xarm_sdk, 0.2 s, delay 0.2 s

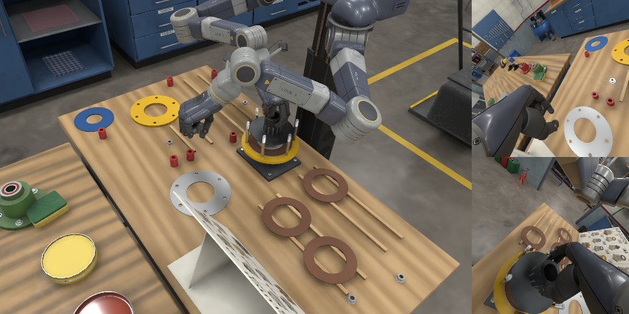R 301 194 173, 1 0 -100, -6 100 0, 45, tips 15 17 125, 24 77 126, 6 76 126, -10 43 56, -22 42 51. L 573 214 239, 0 0 -100, -88 48 0, 6, tips 15 -32 124, 16 -61 125, 6 -44 74, -10 -40 66, -19 -34 60. Base. Camera 917 896 896, -41 -59 -70, -84 54 4
right.set_servo_cartesian([301.2, 193.8, 172.6, -179.9, 0.4, -176.6])
right.set_gripper_position(396)
right.move_thumb(15.2, 16.7, 124.5)
right.move_index(24.0, 76.8, 125.5)
right.move_middle(6.3, 76.2, 125.8)
right.move_ring(-10.2, 43.1, 56.2)
right.move_little(-21.8, 41.5, 50.7)
left.set_servo_cartesian([572.8, 213.7, 238.5, -179.8, -0.1, -118.6])
left.set_gripper_position(50)
left.move_thumb(15.1, -31.8, 124.2)
left.move_index(15.8, -61.3, 125.0)
left.move_middle(6.3, -43.7, 74.2)
left.move_ring(-9.9, -40.1, 65.9)
left.move_little(-19.4, -34.2, 60.2)
base.move(0.0, 0.0, 0.0)

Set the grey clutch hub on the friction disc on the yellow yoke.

right.set_servo_cartesian([300.1, 193.9, 139.7, -179.9, 0.5, -176.6])
right.set_gripper_position(267)
right.move_thumb(18.3, 57.6, 109.8)
right.move_index(21.6, 55.3, 120.5)
right.move_middle(5.6, 53.8, 118.1)
right.move_ring(-10.6, 42.6, 55.8)
right.move_little(-21.5, 41.5, 50.6)
left.set_servo_cartesian([572.5, 213.5, 238.5, -179.8, 0.0, -118.6])
left.set_gripper_position(44)
left.move_thumb(15.3, -32.1, 124.2)
left.move_index(15.7, -61.5, 125.0)
left.move_middle(6.3, -43.7, 74.4)
left.move_ring(-10.0, -40.2, 65.7)
left.move_little(-19.3, -33.9, 60.1)
base.move(-0.2, 0.2, 0.0)
